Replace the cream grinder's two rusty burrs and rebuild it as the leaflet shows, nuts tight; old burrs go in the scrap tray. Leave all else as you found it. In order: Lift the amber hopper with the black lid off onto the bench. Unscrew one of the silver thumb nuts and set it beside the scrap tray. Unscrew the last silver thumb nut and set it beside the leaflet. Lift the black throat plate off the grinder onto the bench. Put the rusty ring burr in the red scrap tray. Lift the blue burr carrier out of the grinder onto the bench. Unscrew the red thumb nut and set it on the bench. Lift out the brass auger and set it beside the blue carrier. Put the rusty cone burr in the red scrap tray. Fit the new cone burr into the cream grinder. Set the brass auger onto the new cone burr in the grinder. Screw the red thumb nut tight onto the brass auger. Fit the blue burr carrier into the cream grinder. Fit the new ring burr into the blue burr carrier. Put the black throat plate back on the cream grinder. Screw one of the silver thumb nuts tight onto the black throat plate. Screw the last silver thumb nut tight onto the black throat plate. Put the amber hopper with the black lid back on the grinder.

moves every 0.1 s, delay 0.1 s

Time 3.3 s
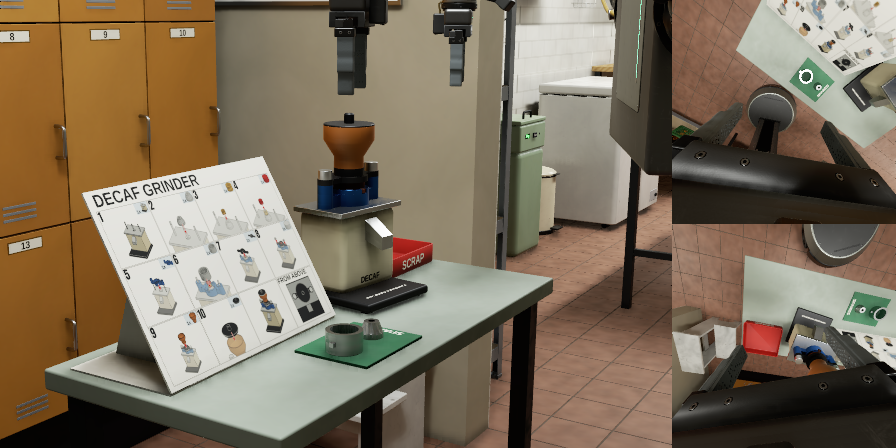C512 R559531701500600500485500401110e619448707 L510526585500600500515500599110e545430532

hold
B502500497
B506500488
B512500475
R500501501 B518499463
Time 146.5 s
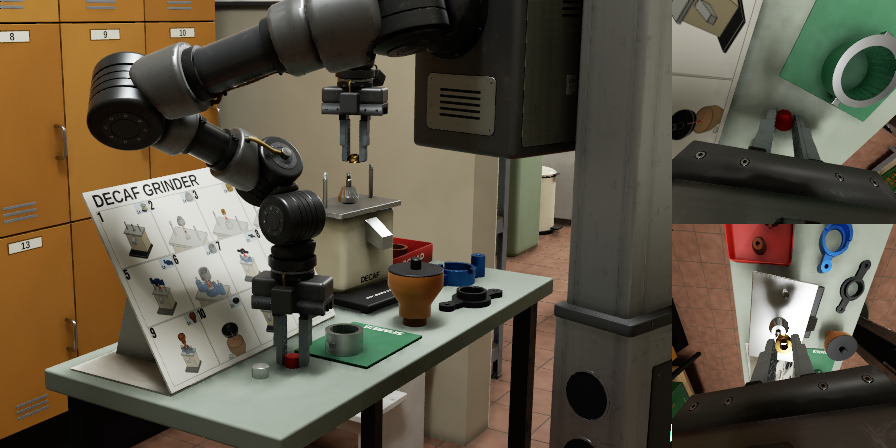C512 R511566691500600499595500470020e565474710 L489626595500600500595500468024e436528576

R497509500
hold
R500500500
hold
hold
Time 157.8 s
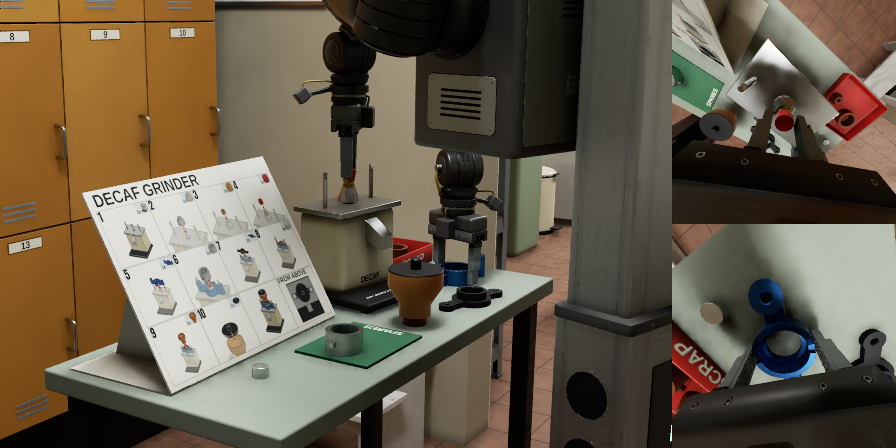C512 R562626712500600500567500425074e605516730 L510572691500600500501500600031e488473640

L500500500500436500500
L500499500500435500500
L500499499500436500500
L500500499500436500500
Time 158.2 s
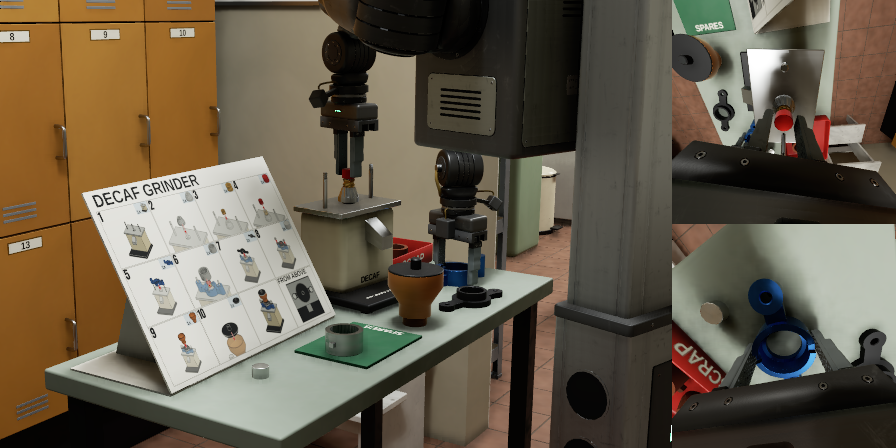C512 R562626712500600500567500425074e606516730 L510572691500600500423501564031e484480640

L500500499500436500500e496509500
L500500500500436500500e500500500
L500500500500435500500e501497500
L501500499500436500500e501501501
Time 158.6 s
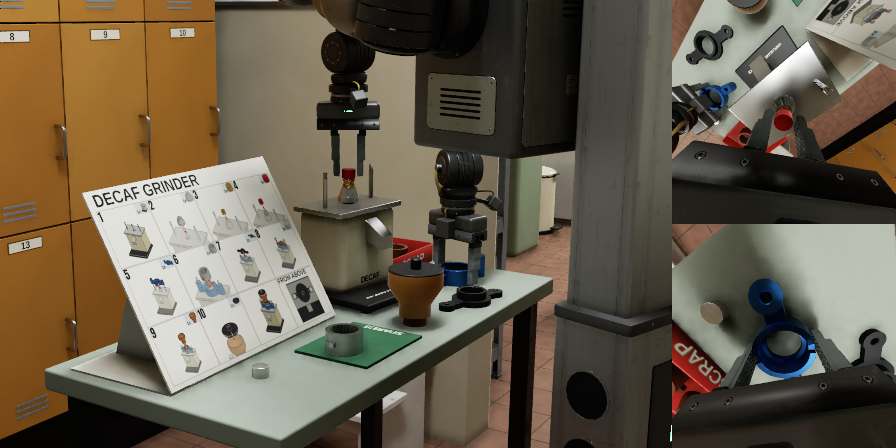C512 R562626712500600500567500425074e606516730 L510572691501600500402501480031e483482640

L500499500500436500500e501501501
L500499500500436500500e502499501
L500500499500436500500e500500500
L500500499500435500500e500500500
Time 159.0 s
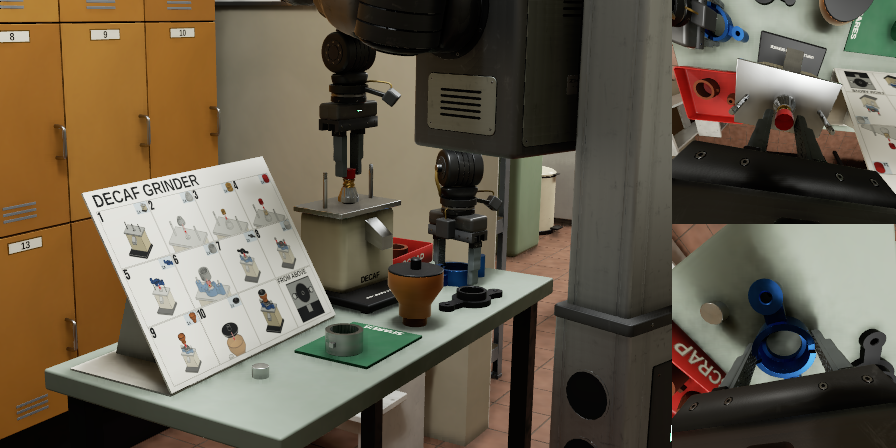C512 R562626712500600500567500425074e606516730 L510572692500600500454500411031e483482640

L500500499500435500500e500501500
L500499500500435500500e502499501
L500499500500436500500e501498500
L500500499500436500500e500500500
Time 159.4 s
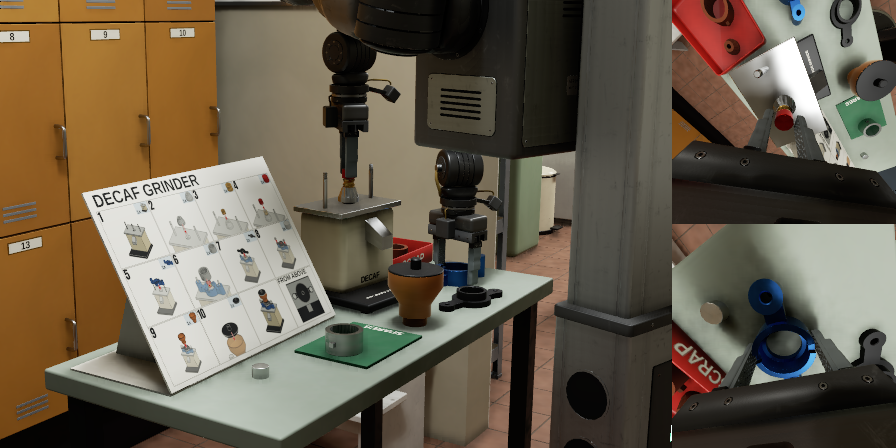C512 R562626712500600500567500425074e606516730 L510572691500600500530501405031e483482640

L500500499500435499500e499502500
L500500499500435499500e500499500
L500500500500439500487
L500499500500461500500
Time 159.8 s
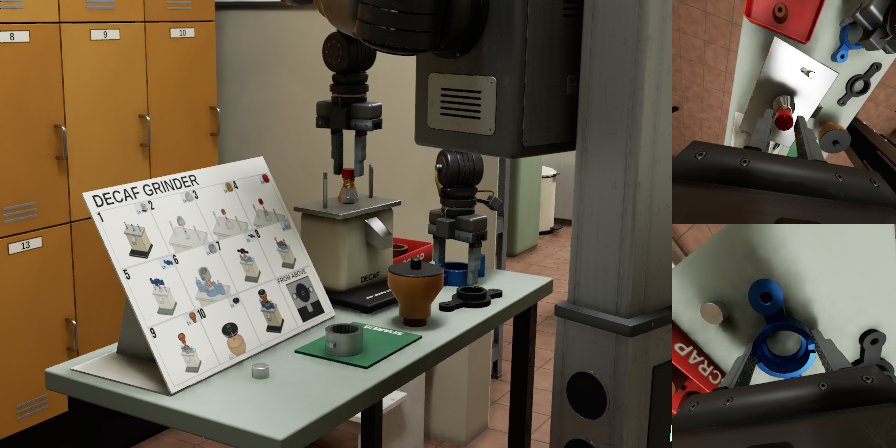C512 R562626712500600500567500425074e605516730 L510572691500600500597500474031e483482640

L500499500500483500500
hold
L500500500500504500500
L500500500500525500500e503492500
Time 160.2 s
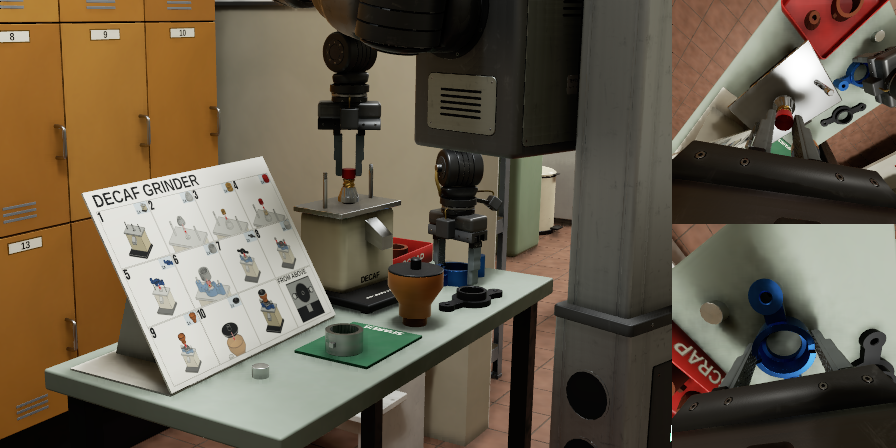C512 R562626712500600500567500425074e605516730 L510572691500600500600500498024e483483640

L500500500500548500490
L500500500500562500500
L500500500500565500500e507482499
L500500500500564500500
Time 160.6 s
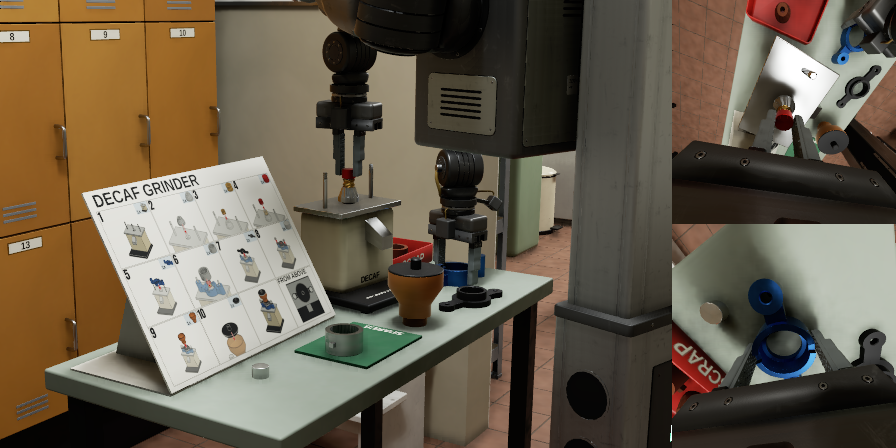C512 R562626712500600500567500425074e605516730 L510572691500600500578500437024e485478640

L500500500500564500500
L500500500500564500500
L500500499500564500500e504493500
L500500499500564500500e502497500
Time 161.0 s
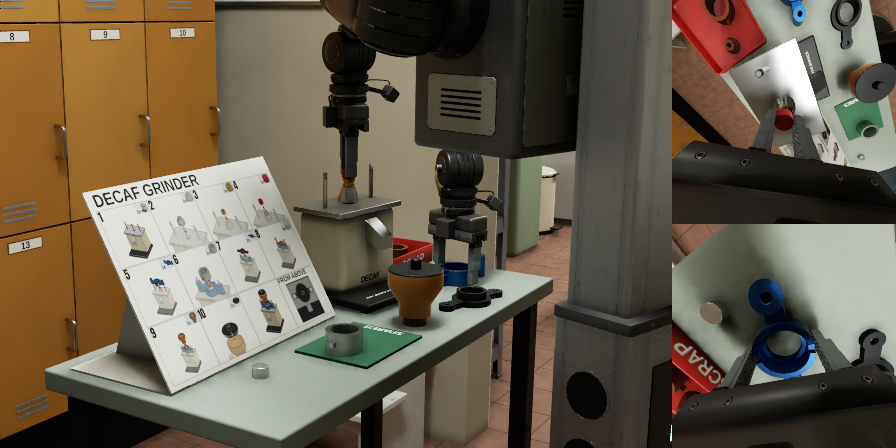C512 R562626712500600500567500425074e605516730 L510572691500600500500500400024e488473640

L500500499500565500500e500500500
L500500499500565500500e499501500
L500500499500565500500e500500500
L500500499500565500500e500500500
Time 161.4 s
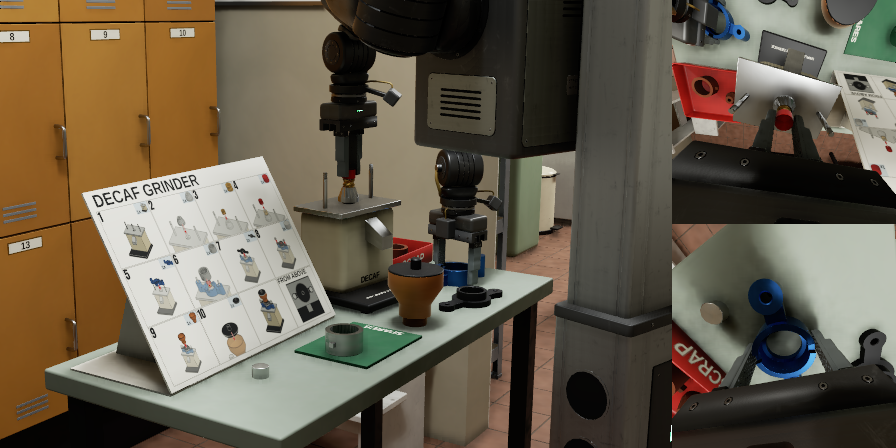C512 R562626712500600500567500425074e605516730 L510572691500600500422500437024e488473640

L500500499501565500500e500500500
L500500499500565500500e499502500
L500500499500565500500e499502500
L500500499500564500500e500500500
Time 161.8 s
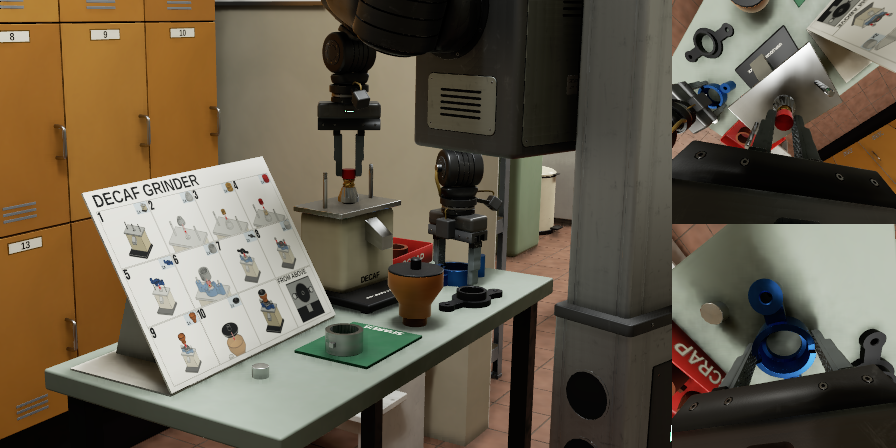C512 R562626712500600500567500425074e606516730 L510572691500600500402500522024e488473640

L500500499500565500500e501498500
L500500499500565500500e500500500
L500500499500565500500e498501499
L500500499500564500500e501499500
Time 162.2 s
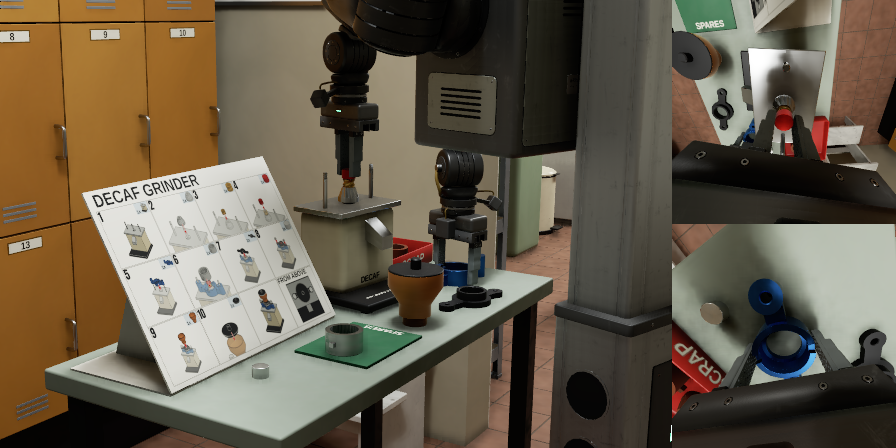C512 R562626712500600500567500425074e605516730 L510572691500600500447500585024e488473640

L500500499500560500510e500500500
L500500499500540500507
hold
hold
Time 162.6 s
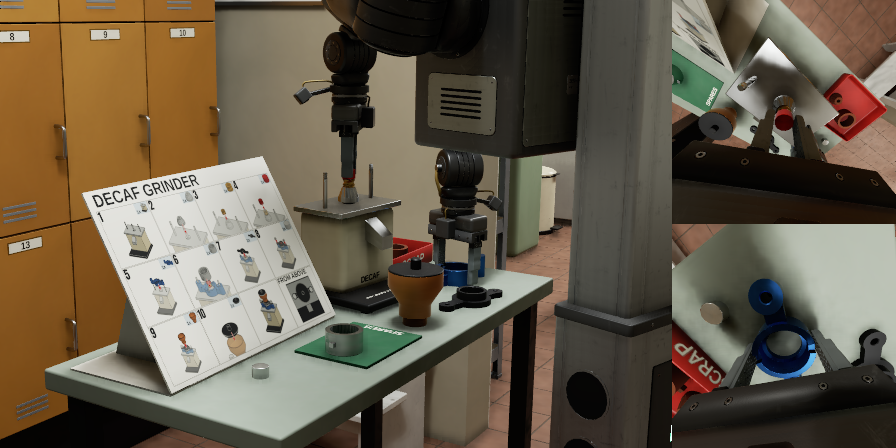C512 R562626712500600500567500425074e606516730 L510572691500600500523500597031e488473640

L500499500
hold
hold
L500500500
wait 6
L500500499500476500500
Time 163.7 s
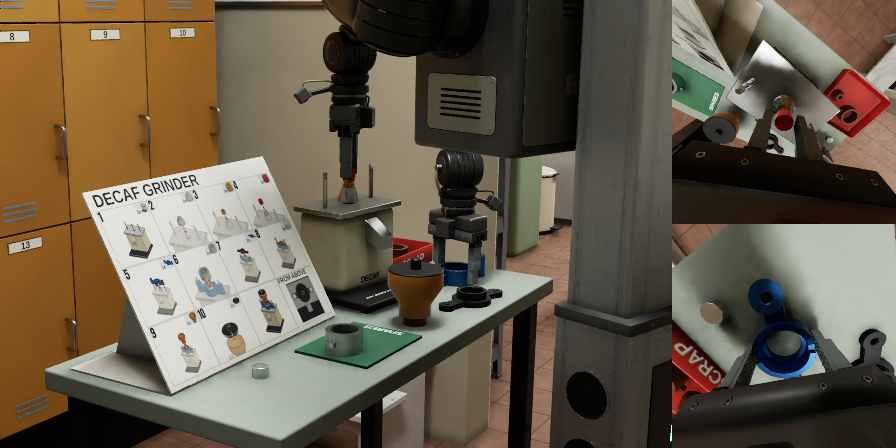C512 R562626712500600500567500425074e606516730 L510572691500600500523500597031e488473640

L500500500500451500500
L500500500500437500500
R499498500 L499499500500436500500
L500500499500435500500
